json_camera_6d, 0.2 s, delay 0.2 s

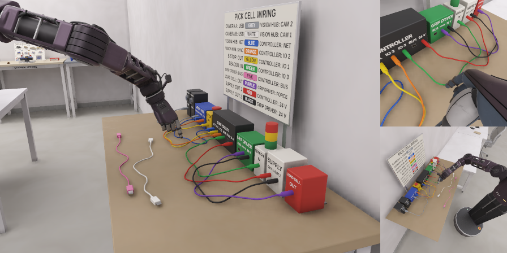R -59 3 1087, 12 63 77, 57 59 -57, 60, tips 13 -10 103, 13 89 104, 6 37 62, -8 34 55, -18 32 50. Base. Camera 417, -2 -95 -30
{"arm": {"position": [-0.059, 0.003, 1.087], "rotation": [0.815, -0.505, 0.284, 0.567, 0.593, -0.572], "gripper": 0.060, "thumb": [0.013, -0.010, 0.103], "index": [0.013, 0.089, 0.104], "middle": [0.006, 0.037, 0.062], "ring": [-0.008, 0.034, 0.055], "little": [-0.018, 0.032, 0.050]}, "base": [0.000, 0.000, 0.000]}

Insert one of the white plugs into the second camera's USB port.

{"arm": {"position": [-0.089, -0.006, 1.103], "rotation": [0.592, -0.645, 0.484, 0.802, 0.411, -0.434], "gripper": 0.028, "thumb": [0.013, 0.014, 0.105], "index": [0.013, 0.066, 0.105], "middle": [0.006, 0.037, 0.062], "ring": [-0.008, 0.034, 0.054], "little": [-0.018, 0.033, 0.050]}, "base": [0.000, 0.000, 0.000]}
